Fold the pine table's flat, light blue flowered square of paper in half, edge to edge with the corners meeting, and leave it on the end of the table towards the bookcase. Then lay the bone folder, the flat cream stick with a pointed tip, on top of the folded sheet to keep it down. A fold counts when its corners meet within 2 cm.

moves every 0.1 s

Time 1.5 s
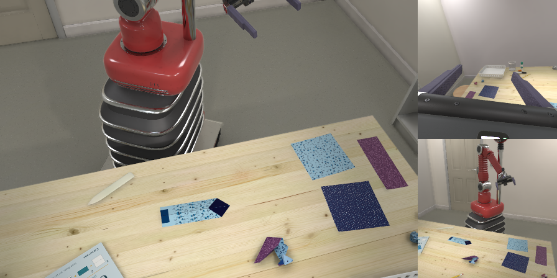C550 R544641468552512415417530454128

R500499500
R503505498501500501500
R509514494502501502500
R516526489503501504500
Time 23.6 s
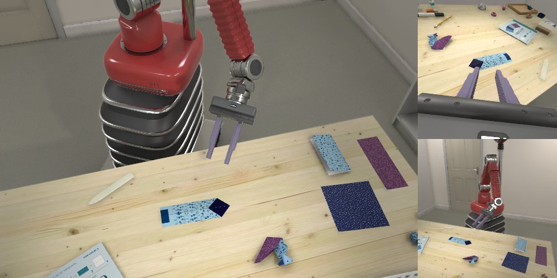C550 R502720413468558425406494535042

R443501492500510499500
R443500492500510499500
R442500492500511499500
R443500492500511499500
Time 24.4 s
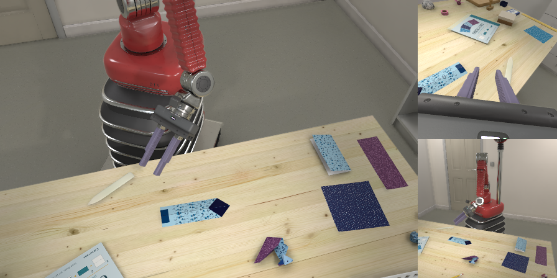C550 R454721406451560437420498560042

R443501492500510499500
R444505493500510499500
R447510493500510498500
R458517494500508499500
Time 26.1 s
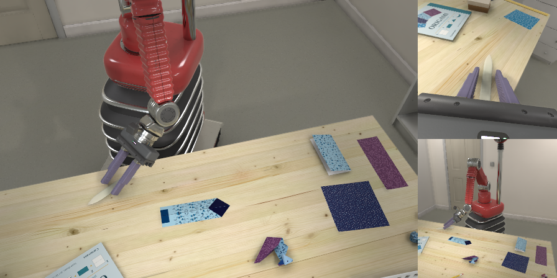C550 R425740403442561446432500573042

hold
R500501501
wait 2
R500501501500500499460
R500501501500500499460
R500501501500500499460
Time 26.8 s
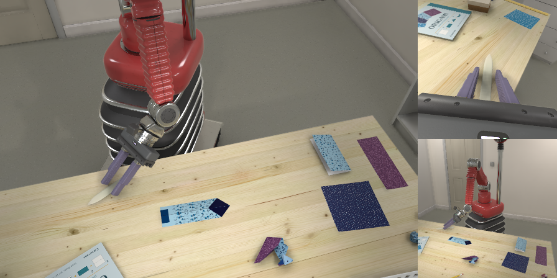C550 R425740403442561446432500573042

hold
hold
R501501499500499499462
hold
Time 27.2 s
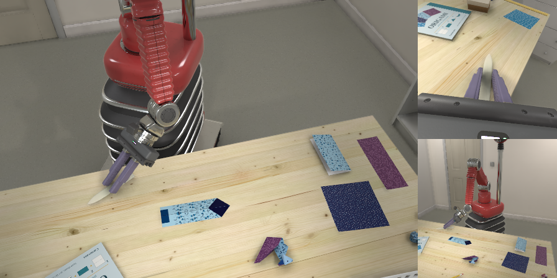C550 R425740403442561446432500573025

hold
R500501499500500499500
hold
hold
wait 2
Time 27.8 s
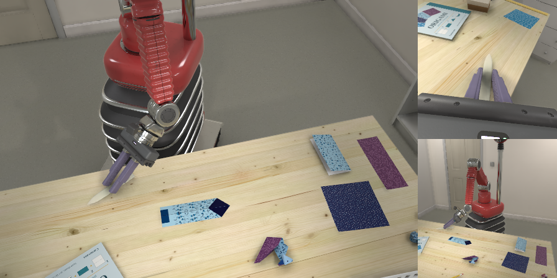C550 R425740403442561446432500573024

R501490499
R503477500
R511462503500498500500
R522456506500496500500
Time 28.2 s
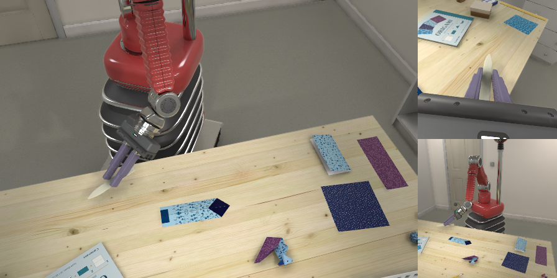C550 R428729404443561445430500572024

R535462510500494500500
R546475512500492500500
R553487514500490501500
R555494515500490500500
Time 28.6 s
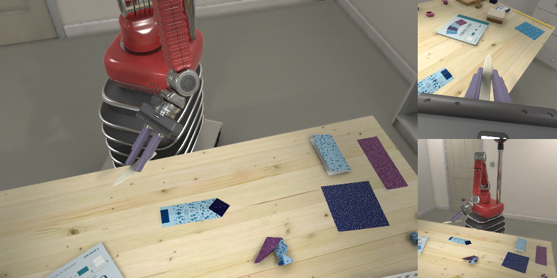C550 R448720409450561438422500563024

R556498515500490500500
R556499515500490500500
R556499515500489500500
R556499515501489499500
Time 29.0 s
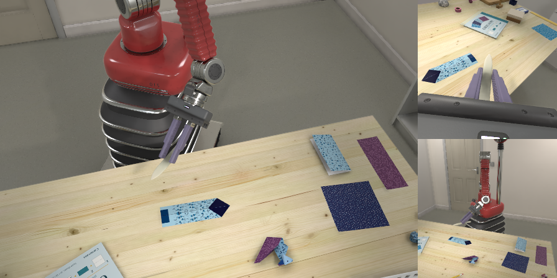C550 R472720415460561431414500550024

R556499515501490499500
R556499515500490499500
R555499515500489500500
R555499515500489500500
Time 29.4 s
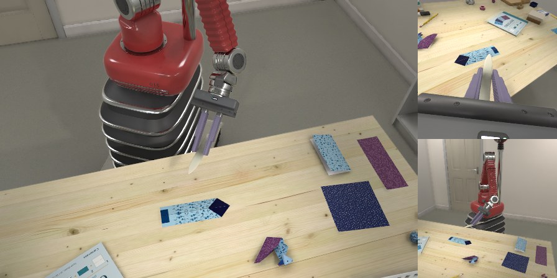C550 R495720422470561427407499537024

R556499516500490500500
R556498516500490499500
R556498516500489499500
R556498515501489500500
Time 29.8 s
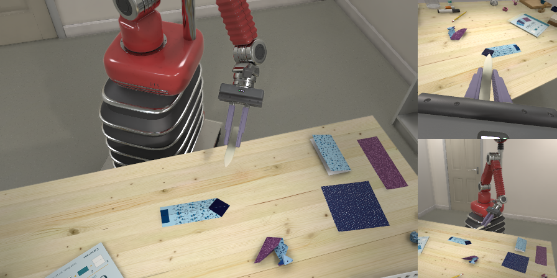C550 R519720428482561423403500523024

R556499516501490500500
R556499516500490499500
R556498516500489499500
R556498516500489500500
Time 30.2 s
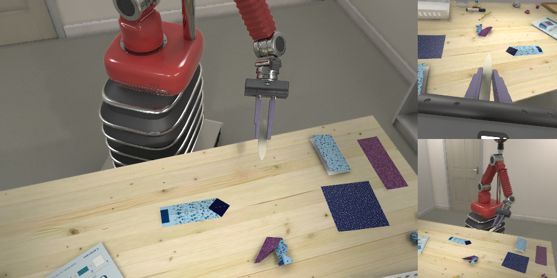C550 R542720435493561421400500509024

R557498516500489500500
R556499516500489499500
R556499516500489499500
R556499516500490500500
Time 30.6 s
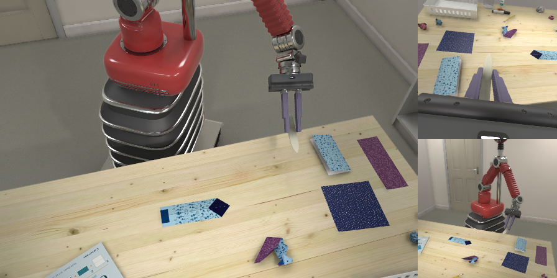C550 R566720441505561421400500493024

R556499516500490500500
R555500514500489499500
R549503509500490499500
R540507504500492500500
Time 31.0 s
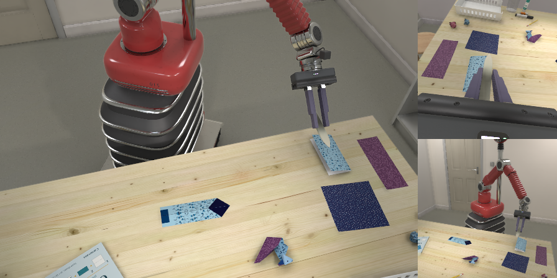C550 R588721446515561423402500480024

R526509497
R514509493500498499500
R506506494
hold
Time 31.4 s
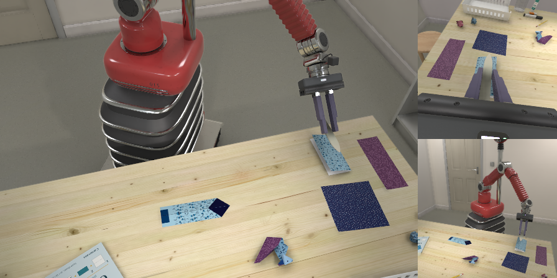C550 R594725444518561423403500477024

hold
hold
R501504493
R503511486
R503518482
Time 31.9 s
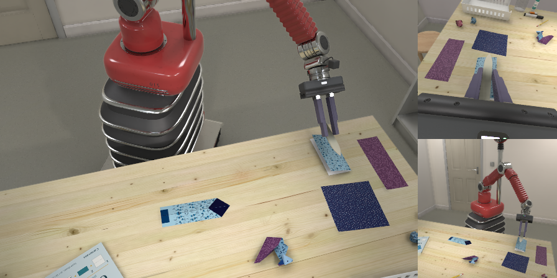C550 R594727441518561423403500478024

R503521482500499500500
R502522487
R499520492
R499516497
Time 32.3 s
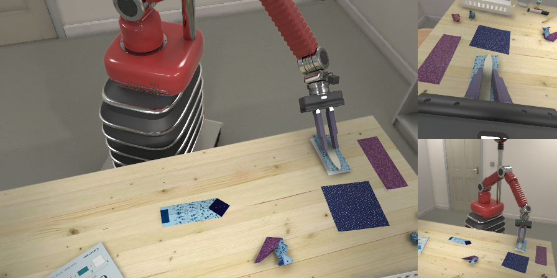C550 R595735436518562423403500477024

R499511499
R499505500
hold
hold
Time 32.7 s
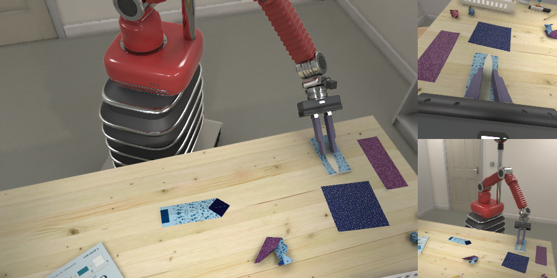C550 R594740435518561423403500477024

hold
R500499501500500500522
hold
hold
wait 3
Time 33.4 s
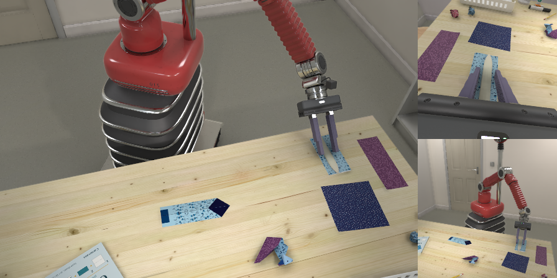C550 R594740435518561423403500477042

hold
hold
R500497500
R500489500
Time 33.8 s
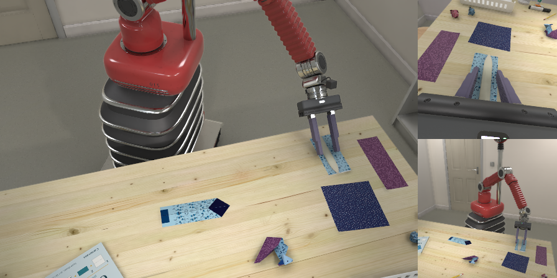C550 R594739435518561423403500477046

R500479502
R498466508
R496459516
R494457523
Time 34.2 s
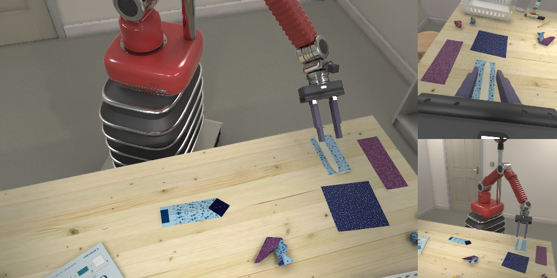C550 R593725440519561423403500477046

R493462527
R494467526
R495473522
R496480516
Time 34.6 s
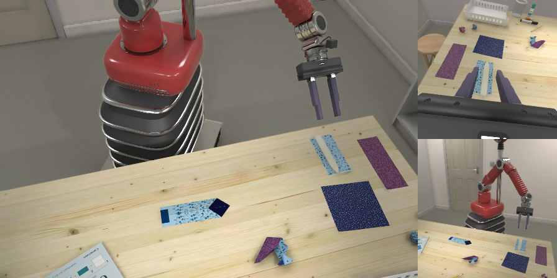C550 R591712450519561423403500476046

R497486512
R498492506
hold
hold
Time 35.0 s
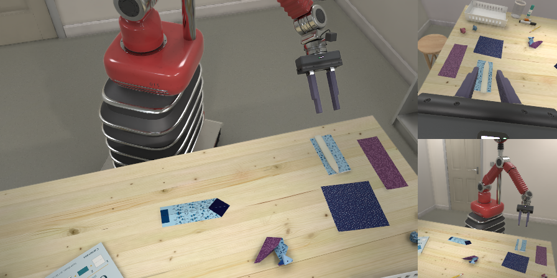C550 R590710452518561423403500477046

R500499500
hold
hold
hold
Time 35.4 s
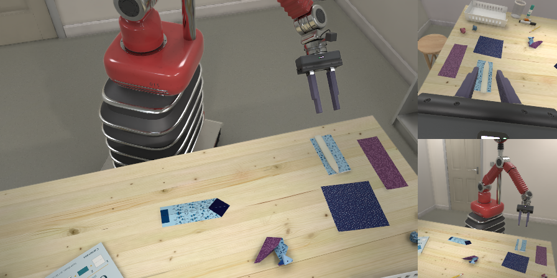C550 R590710452518561423403500477046

hold
hold
hold
hold
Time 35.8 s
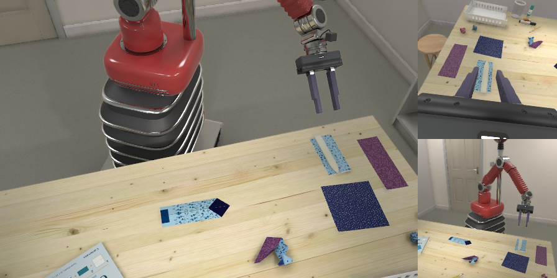C550 R590710452518561423403500477046

done
